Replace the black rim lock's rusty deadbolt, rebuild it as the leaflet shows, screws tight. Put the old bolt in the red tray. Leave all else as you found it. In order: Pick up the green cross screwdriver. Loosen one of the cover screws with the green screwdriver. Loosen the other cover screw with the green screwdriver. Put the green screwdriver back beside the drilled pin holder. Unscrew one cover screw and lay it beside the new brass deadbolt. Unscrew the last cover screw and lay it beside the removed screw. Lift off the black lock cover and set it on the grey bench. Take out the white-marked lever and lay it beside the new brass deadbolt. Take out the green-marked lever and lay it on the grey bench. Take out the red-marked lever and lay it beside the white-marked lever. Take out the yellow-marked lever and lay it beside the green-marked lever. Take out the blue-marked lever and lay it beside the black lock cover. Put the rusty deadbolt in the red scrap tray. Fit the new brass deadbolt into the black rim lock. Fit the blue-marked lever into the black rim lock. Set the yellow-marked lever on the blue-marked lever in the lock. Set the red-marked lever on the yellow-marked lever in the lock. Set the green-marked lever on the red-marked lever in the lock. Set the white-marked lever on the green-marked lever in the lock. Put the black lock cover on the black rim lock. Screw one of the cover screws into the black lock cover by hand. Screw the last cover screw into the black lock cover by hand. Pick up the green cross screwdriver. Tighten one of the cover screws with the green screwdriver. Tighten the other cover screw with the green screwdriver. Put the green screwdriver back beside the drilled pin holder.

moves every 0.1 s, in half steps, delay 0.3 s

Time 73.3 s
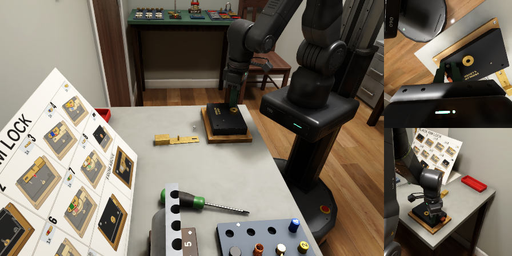C536 R538610440500600500444500417016e583471448

R500500500500610500500
R502502500500610500500
R502500500500610502500
R500500500500610500500
R500500500500604500491
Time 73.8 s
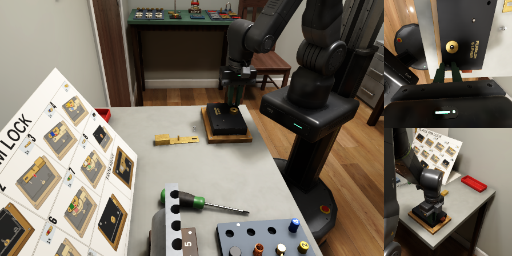C536 R538610440500600500400500507016e582471448

R500500500502564500500
R502498500500522500500
R502500500500504500500
hold
hold
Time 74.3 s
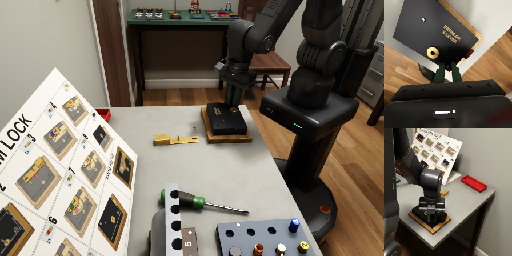C536 R538610440500600500429500570009e582471448

R502500500500492500497
R502500500500450500500
R502500502500404500500
R502500502500386500500
R502500502500382500500
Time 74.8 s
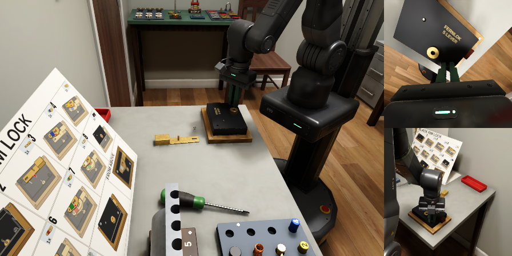C536 R538610440500600500419500558008e582471448

R502500502500380500500
R500500502500382500500
R500500502500382500500
R500500502500382500500
R500500500500382500500
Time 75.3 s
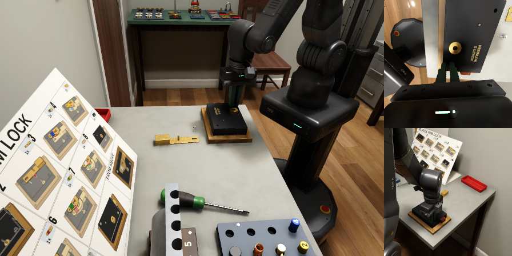C536 R538610440500600500411500454008e583471448

R500500500500380500500
R500500500500380500500
R500500500500382500500
R500500500500382500500
R500500500500382500500
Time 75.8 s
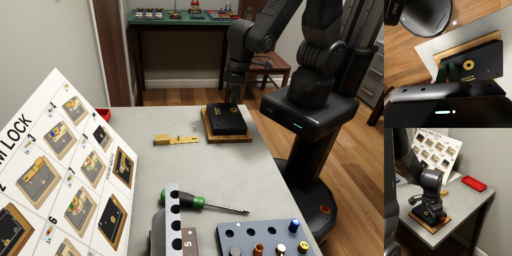C536 R538610440500600500504500400008e583471448

R500500500500382502500
R500500500500382502500
R500500500500380500500
R500500500500380500500
R500500500500382500500
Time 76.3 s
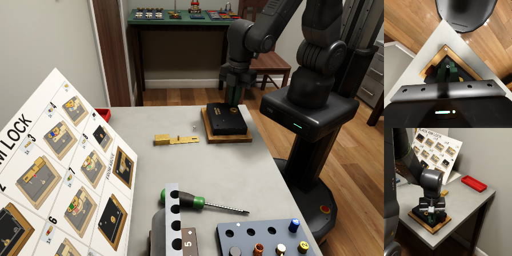C536 R538610440500600500591500459008e583471448

R500500500500382500500
R500500500500382500500
R502500500500382500500
R502500500500382500500
R502500500500382500500
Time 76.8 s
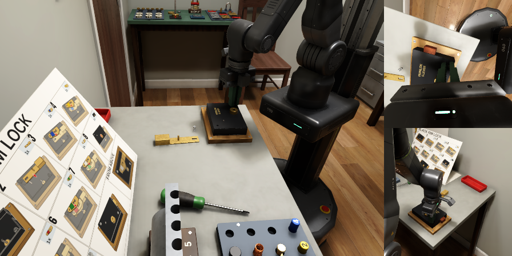C536 R538610440500600500576500565008e582471448

R502500500498380500500
R502500500498388500508
R502500500500428500500
R502500500500470500500
hold
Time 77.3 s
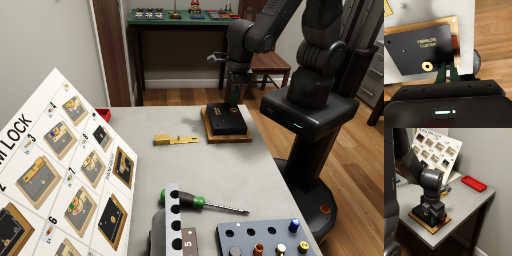C536 R538610440500600500477500597008e582471448

hold
hold
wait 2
R500500500500546500500
R500498500500594500500
R500498500500610500500
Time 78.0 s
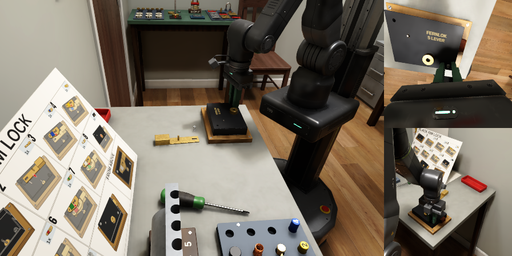C536 R538610440500600500464500593016e582471448

R502498500500610500500
R502500500502610500500
R500500500502610500500
R500500500500612500500
R502498500500612500500
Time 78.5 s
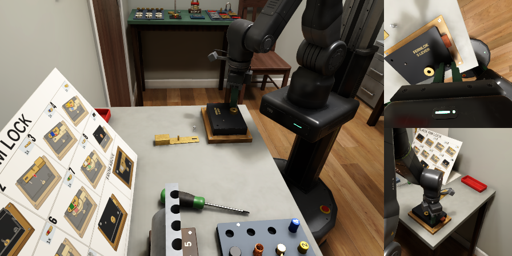C536 R538610440500600500548500588016e583471448

R502498500500610500500
R500500500500610500500
R500500500500612500500
R502500500500612500500
R502500500500610500500
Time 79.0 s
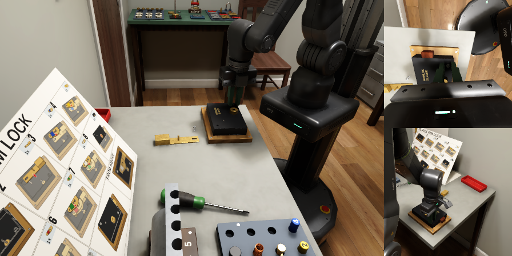C536 R538610440500600500600500503016e583471448

R500498502500610500500
R500498502500610500500
R502500500500610500500
R502500500500612500500
R502500500500612500500
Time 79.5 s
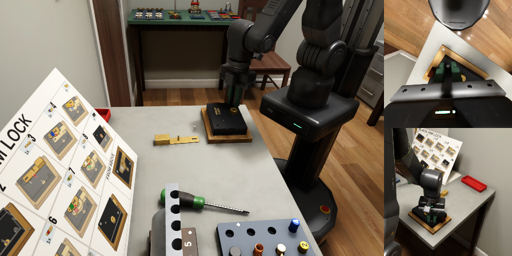C536 R538610440500600500552500415016e583471449

R500500500500610500500
R500500500500610500500
R502498500500612500500
R502498500500612500500
R502500500500610500500
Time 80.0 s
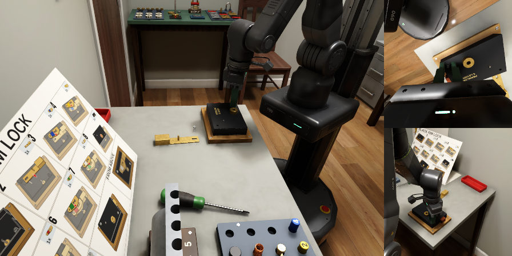C536 R538610440500600500452500412016e583471448

R500500500500610500500
R500500500500610500500
R502500500500612500500
R502500500500612500500
R500500500500602500490
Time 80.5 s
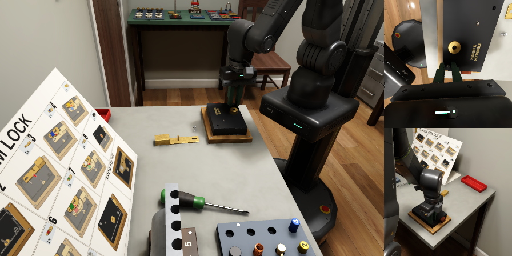C536 R538610440500600500400500498016e582471448

R500500500500564500500
hold
hold
R502500500502492500500
R502500500500450500500
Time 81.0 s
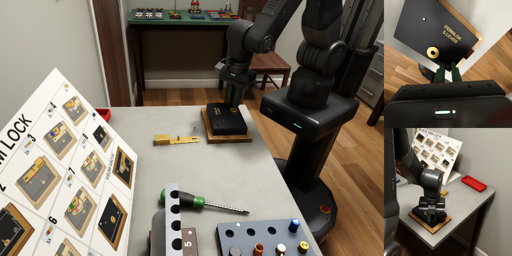C536 R538610440501600500430500571008e582471448

R502500500500406500500
R502500500500386500500
R502500502500382500500
R500500502500380500500
R500500502500380500500
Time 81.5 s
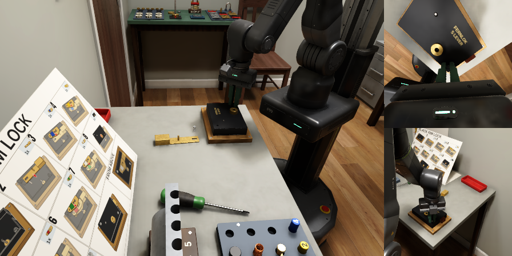C536 R538610440500600500405500531008e582471448

R500500500500382500500
R500500500500382500500
R500500500500382500500
R500500500500382500500
R500500500500382500500
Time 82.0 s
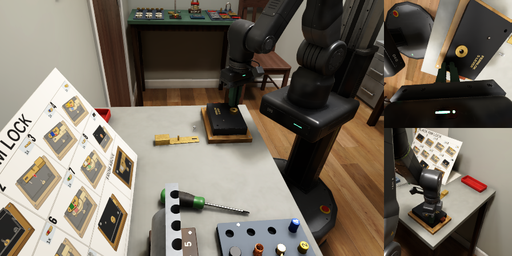C536 R538610440500600500431500428008e583471448

R500500500500380500500
R500500500500380500500
R500500500500382500500
R500500500500382500500
R500500500500382500500
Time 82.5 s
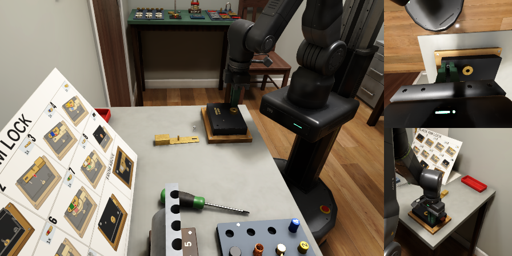C536 R538610440500600500535500406008e583471448

R500500500500382500500
R500500500500382500500
R500500500500380500500
R500500500500380500500
R500500500500382500500
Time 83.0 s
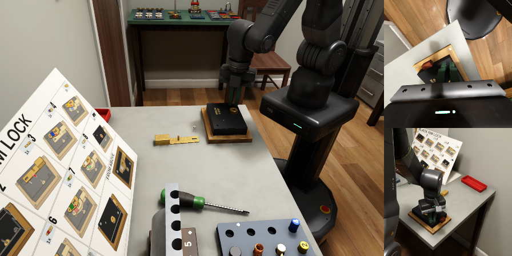C536 R538610440500600500600500490008e582471448

R502500500498382500500
R502500500498382500500
R502500500500382500500
R502500500500380500500
R502500500500388500508
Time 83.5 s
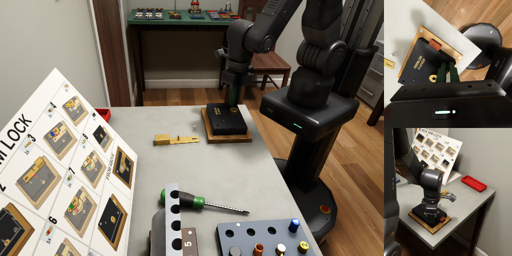C536 R538610440501600500552500585008e582471448

R502500500500428500500
R502500500500472500500
R502500500500494500500
hold
hold
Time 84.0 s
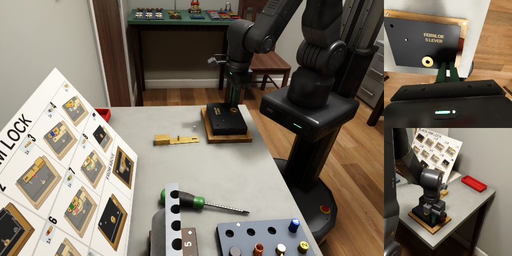C536 R538610440500600500467500594008e582471448

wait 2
R500498500500546500500
R500498500500592500500
R500498500500608500500
R500500500500610502500
R502500500500610502500
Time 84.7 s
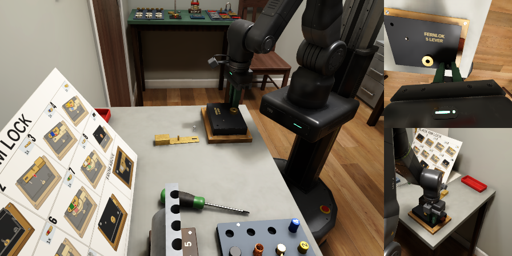C536 R538610440501600500489500599016e582471448

R502498500500610500500
R502498500500610500500
R500500500500610500500
R500500500500610500500
R500500500500610500500
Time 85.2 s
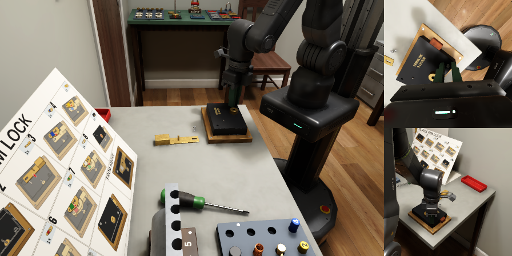C536 R538610440500600500580500560016e583471449

R502500500500610500500
R502500500500612500500
R502498502500612500500
R500498502500610500500
R500500500500610500500
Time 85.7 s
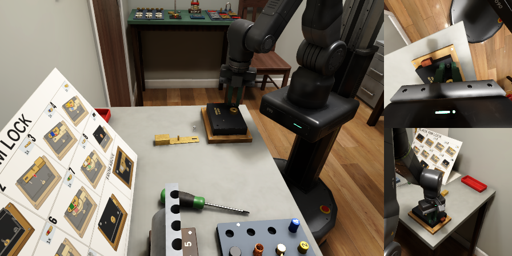C536 R538610440500600500592500461016e583471448

R502500500500610500500
R502500500500610500500
R502500500500610500500
R500500500500610500500
R500498500500610500500
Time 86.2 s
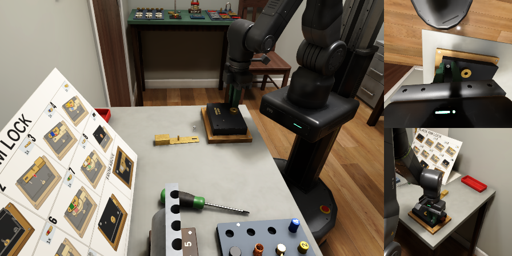C536 R538610440500600500513500401016e583471448

R500498500500610500500
R502500500500610500500
R502500500500610500500
R502500500500610502500
R500500500500610502500
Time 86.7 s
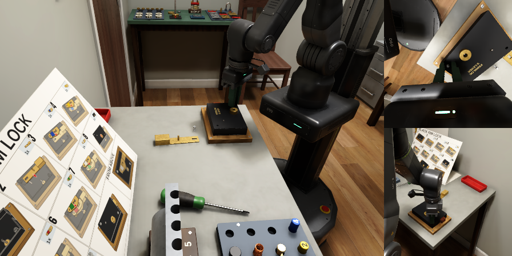C536 R538610440500600500421500439016e583471448

R500500500500610500500
R500500500500610500500
R502500500500602500490
R502500500500564500500
R502500500500524500500
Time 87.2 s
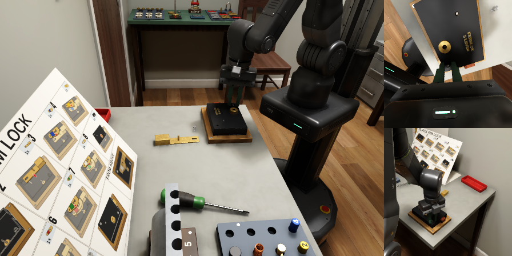C536 R538610440500600500407500538016e582471448

hold
hold
hold
R502498500500492500497
R502498500500450500500
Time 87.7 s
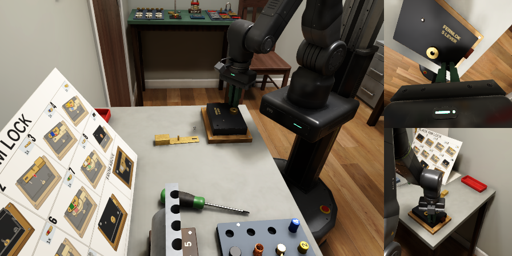C536 R538610440500600500429500570008e582471448

R502498500500404500500
R500498500500384500500
R500498500500382500500
R500498500500382500500
R500498500500382500500
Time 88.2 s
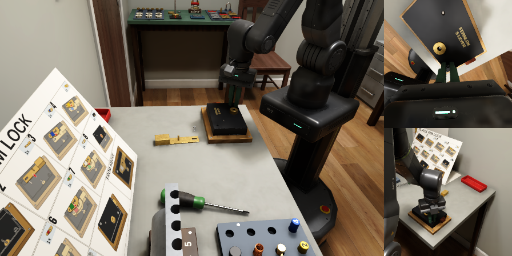C536 R538610440500600500402500518008e582471448

R500498500500382500500
R500500500500382500500
R500500500500380500500
R500500500500380500500
R500500500500382500500
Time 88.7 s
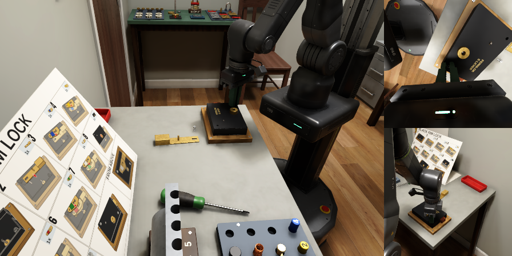C536 R538610440500600500440500420008e583471448

R500500500500382500500
R500500500500382500500
R500500500500382500500
R500500500500382500500
R500500500500380500500
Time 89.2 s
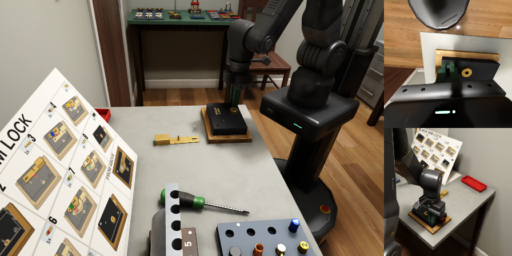C536 R538610440500600500546500411008e583471448

R500500500500380500500
R500500500500382500500
R500500500500382500500
R500500500500382500500
R500500500500382500500
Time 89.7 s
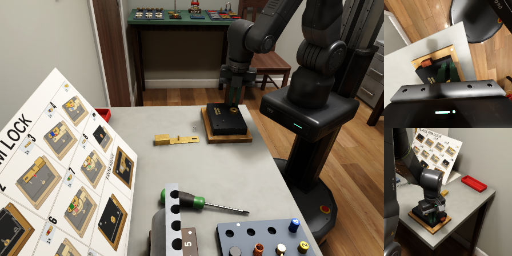C536 R538610440500600500600500503008e582471448

R500500500500382500500
R502500500500380500500
R502500500500380500500
R502500500500382500500
R502500500498390500500
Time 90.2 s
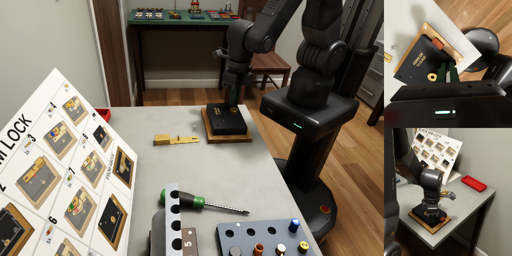C536 R538610440500600500540500591008e582471448

R502500500498432500500
R500500500500476500500
hold
hold
R502484500
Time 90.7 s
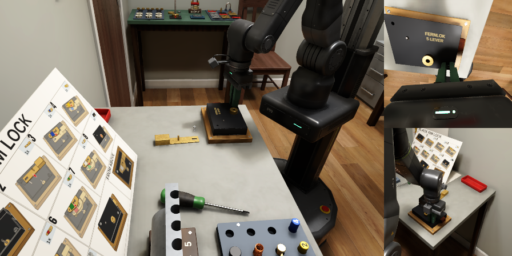C536 R538610440500600500467500594008e582471448

R500468500500502500500
R492462497500514500500
R483466491500528500500
R470480483500550500500
R459492477500572500500
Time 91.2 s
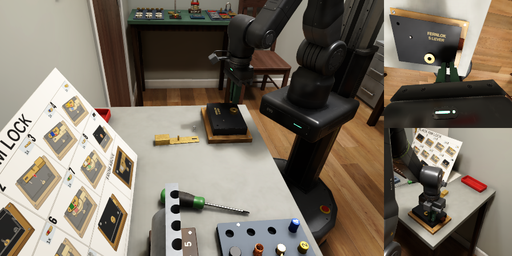C536 R537605439500600500471500596008e587469451

R450500473500590500500
R442500468500600500500
R439500465500604500500
R439500465500606500500
R440500468500608500500
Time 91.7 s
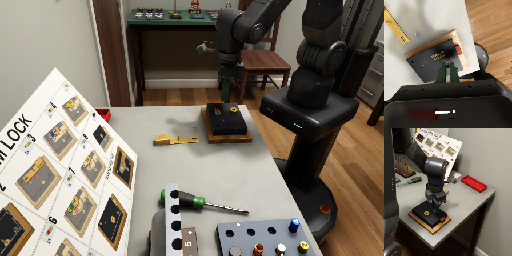C536 R525602433501600500540500592008e581471448

R440498468502608502500
R440498468502606502500
R441500466500606500500
R444502468498600500500
R450504473500588502500
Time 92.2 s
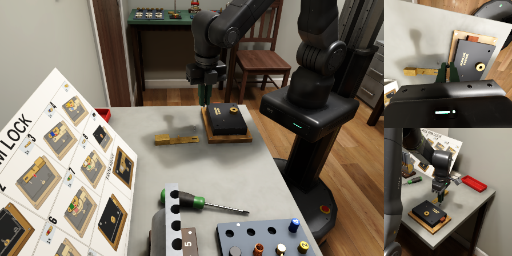C536 R508602424500600500599500515008e570477442

R465512480500566502500
R478520486500546500500
R487524494500528500500
R492524497500516502500
R496526497500510502500
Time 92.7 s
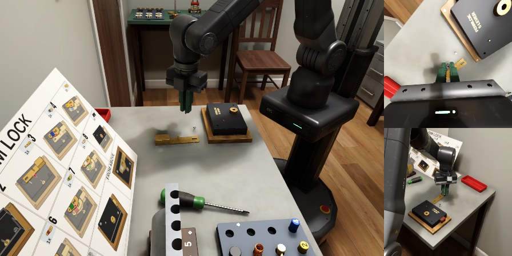C536 R496605417500600500584500446008e561483436

R496528497500508500500
R498534498500506500500
R500536500
R502534500500502500500
R500528500
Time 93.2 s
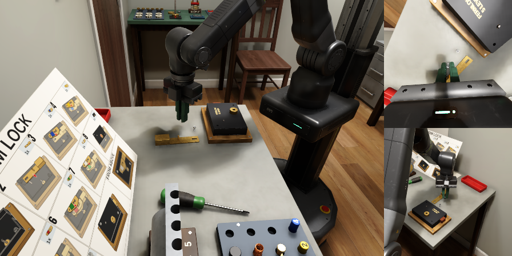C536 R494613416500600500577500437008e556487433

R502518500
hold
hold
R502500500500500500510
hold
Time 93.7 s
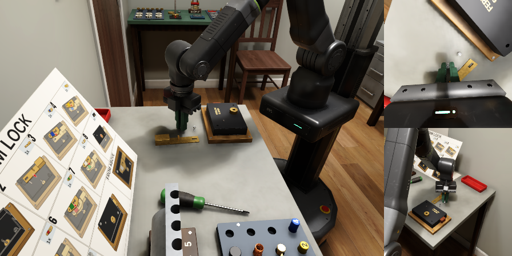C536 R494620416500600500577500436008e553490431

hold
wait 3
R502488500
R502474500
R502454500
R506438503500506500500
